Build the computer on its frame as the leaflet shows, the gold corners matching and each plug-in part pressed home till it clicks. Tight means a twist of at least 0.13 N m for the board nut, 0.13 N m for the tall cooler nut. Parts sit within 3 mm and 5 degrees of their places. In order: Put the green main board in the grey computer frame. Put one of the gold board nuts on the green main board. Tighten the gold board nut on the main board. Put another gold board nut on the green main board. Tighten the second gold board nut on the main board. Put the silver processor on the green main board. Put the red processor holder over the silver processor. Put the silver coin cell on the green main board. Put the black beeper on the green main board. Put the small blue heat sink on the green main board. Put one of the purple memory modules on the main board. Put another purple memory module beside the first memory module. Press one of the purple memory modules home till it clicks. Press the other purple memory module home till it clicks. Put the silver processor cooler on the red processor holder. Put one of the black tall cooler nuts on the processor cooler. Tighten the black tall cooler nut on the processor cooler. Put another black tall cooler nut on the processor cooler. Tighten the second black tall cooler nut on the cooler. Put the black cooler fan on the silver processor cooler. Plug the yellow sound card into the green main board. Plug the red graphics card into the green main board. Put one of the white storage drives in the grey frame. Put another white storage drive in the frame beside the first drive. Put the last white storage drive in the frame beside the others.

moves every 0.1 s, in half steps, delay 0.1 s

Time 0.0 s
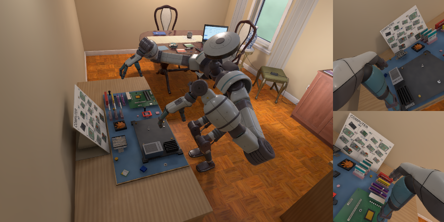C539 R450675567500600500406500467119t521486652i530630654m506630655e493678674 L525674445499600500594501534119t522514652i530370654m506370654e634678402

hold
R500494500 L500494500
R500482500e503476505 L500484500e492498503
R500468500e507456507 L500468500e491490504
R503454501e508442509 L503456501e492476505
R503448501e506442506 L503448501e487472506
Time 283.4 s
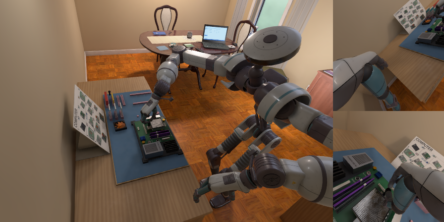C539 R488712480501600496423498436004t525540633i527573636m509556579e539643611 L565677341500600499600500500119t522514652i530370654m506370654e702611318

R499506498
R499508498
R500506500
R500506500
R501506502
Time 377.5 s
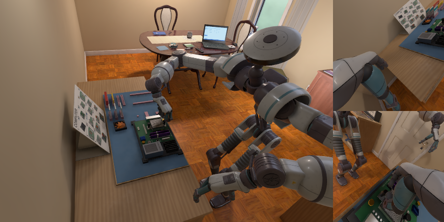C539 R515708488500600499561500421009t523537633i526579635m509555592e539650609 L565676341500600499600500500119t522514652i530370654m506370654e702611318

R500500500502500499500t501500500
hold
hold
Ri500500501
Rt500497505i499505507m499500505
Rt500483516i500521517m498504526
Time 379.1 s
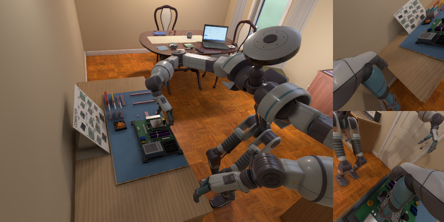C539 R514707488500600500559500419110t521493653i534624655m509623655e539650609 L565677341500600499600500500119t522514652i530370654m506370654e702611318

R431496500500548500500t500505500i500496500m500496500
R415496500498558501500t500499500i500501500m500499500
R410496501498560501500t500508501i500495501m500494500e508486512
R410496501499562503500t500501500i500498500m500499500
R410498501499562503500t500506501i500498500m500498500
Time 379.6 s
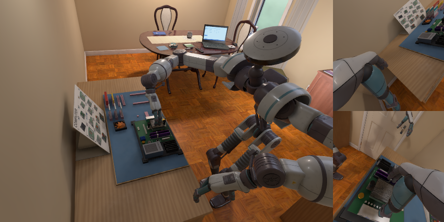C539 R495706488501600500518500402095t522501654i534617655m509616655e540648611 L565677341500600499600500500119t522514652i530370654m506370654e702611318

R412502500499562503500t500497499i500503499
R412504500499560503500t500498500i500501500
R412506500499560503500t500508501i500496501m500495500
R410510501499562503500t500499500i500498500m500501500e486498485
R410516501499562503500m500501500e481500479
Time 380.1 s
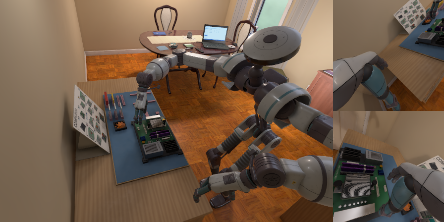C539 R472707488501600500464500407090t522504654i534616655m509614655e538648609 L565677341500600499600500500119t522514652i530370654m506370654e702611318

R411520498499562503500m500503500
R412528500499560503500
R412536500502560503500
R417540501502558503500
R427544497500552504500
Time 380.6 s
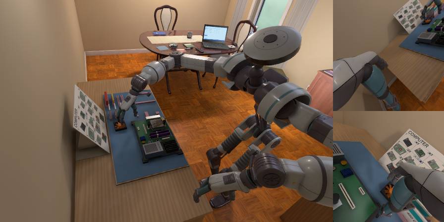C539 R449714488501600499421501438096t521500654i534616655m509616655e532653599 L565677341500600499600500500119t522514652i530370654m506370654e702611318

R444542498500538504500e479520464
R464536499502524503500
R482522502501514502500
R494510499
hold
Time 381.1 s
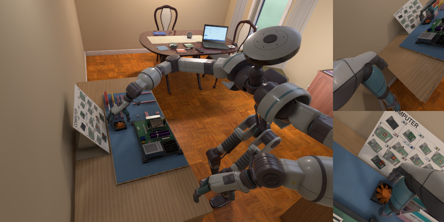C539 R439722487501600499408500461096t521500654i534616655m509616655e528656593 L565677341500600499600500500119t522514652i530370654m506370654e702611318

hold
R500512500501498502500
R500522500
R502524499500498500500
R499516498500498500500
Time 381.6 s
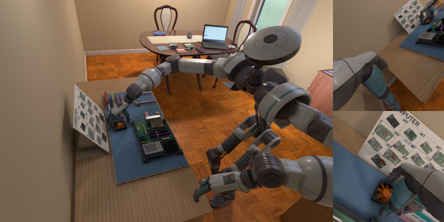C539 R439725487500600500408500460096t521500654i534616655m509616655e529658593 L565677341500600499600500500119t522514652i530370654m506370654e702611318

R500510500
R500506500
hold
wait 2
Rt500502500i500497500m500497500
Rt500503500i500495500m500495500
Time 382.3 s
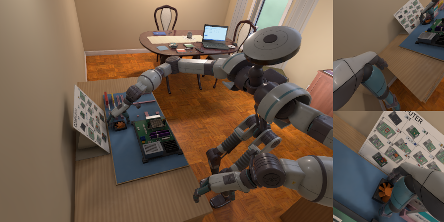C539 R438727487500600500409500459095t521500654i534616655m509616655e529658593 L565677341500600499600500500119t522514652i530370654m506370654e702611318

hold
Rt500503500i500495500m500495500
Rt500503500i500495500m500495500
Ri500495500m500495500
Rt500503500i500495500m500495500
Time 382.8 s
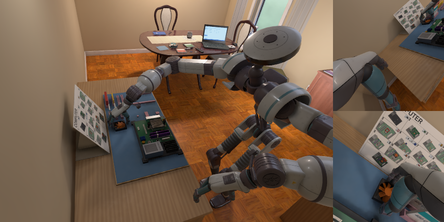C539 R438727487500600500409500459082t522505654i534608655m509608655e529658593 L565677341500600499600500500119t522514652i530370654m506370654e702611318

Ri500495500m500495500
Rt500503500i500495500m500495500
Rt500498500i500500499m500499500
Rt500510500i500496500m500496499
Rt501522499i499491500m500491498
Rt501532497i499486499m500487497
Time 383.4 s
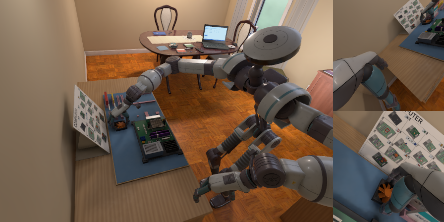C539 R438727487500600500409500459075t522508654i534603655m509603654e529658593 L565677341500600499600500500119t522514652i530370654m506370654e702611318

Rt501529497i499486499m500486497
Rt501531497i499483499m500484497
hold
hold
Rt502531497
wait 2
R500494500
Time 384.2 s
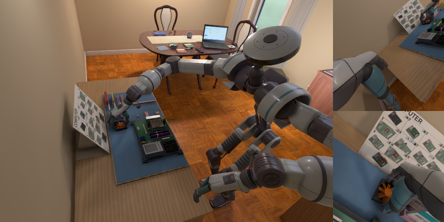C539 R438727487500600500409500459074t521508654i534603655m509603654e529658593 L565677341500600499600500500119t522514652i530370654m506370654e702611318

R503486501
R513474499500492500500
R532464498500480500500
R560452497500460500500
R585444495500444500500e526464548
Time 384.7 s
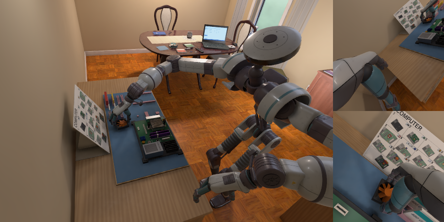C539 R445720487499600500416500446074t521508654i534603655m509603654e531655597 L564677341500600499600500500119t522514652i530370654m506370654e702611318

R597442495500436500500e527458549
R598442494499434498500
R598448494500434496500
R597452492500434496500
R598462494501434497500
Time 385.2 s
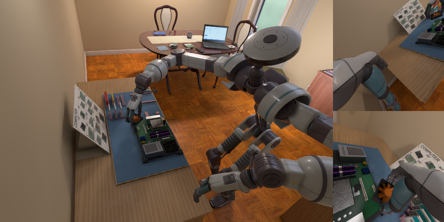C539 R470706485499600500458500409074t521508654i534603655m509603654e537647608 L565676341500600499600500500119t522514652i530370654m506370654e702611318

R599470495501434497500
R600482493500434496500
R597492492500436496500e501498502
R587502494501442497500t503531497m499484497
R576508496501448497500
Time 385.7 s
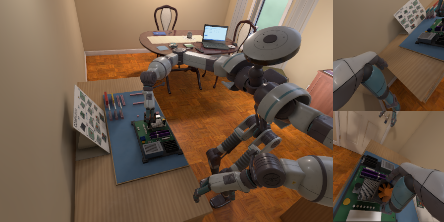C539 R494702484498600500513500401074t522508654i534603655m509603654e539647610 L565676341500600499600500500119t522514652i530370654m506370654e702611318

R556518497501462497500
R534522497501476497500
R516526499
R506526498
R500516500
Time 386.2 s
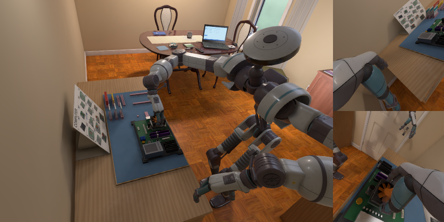C539 R503707484499600500532500405074t522508654i534603655m509603654e539650609 L565677341500600499600500500119t522514652i530370654m506370654e702611318

R500506500
hold
hold
R498500501503500505500
R494500502505500511500
R496500500504498509500
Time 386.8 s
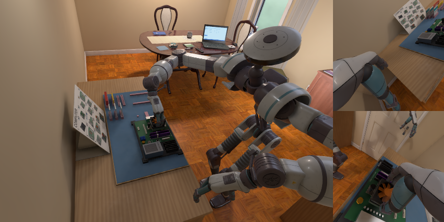C539 R503708484497600501532502405074t522508654i534603655m509603654e539649609 L565677341500600499600500500119t522514652i530370654m506370654e702611318

R498500501
R500502500
R500506500
R500506500
R500506500
